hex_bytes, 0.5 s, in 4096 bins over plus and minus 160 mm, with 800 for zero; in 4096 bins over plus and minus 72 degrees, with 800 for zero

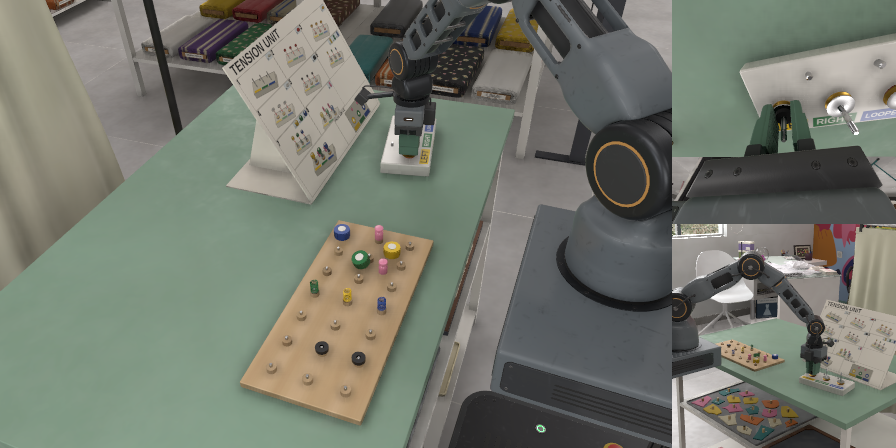R 123 650 1043, 0 100 0, 19 0 98, 19. Base. Camera 701, -3 63 77, 100 4 0

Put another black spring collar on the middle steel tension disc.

801801789800800800B22800800800
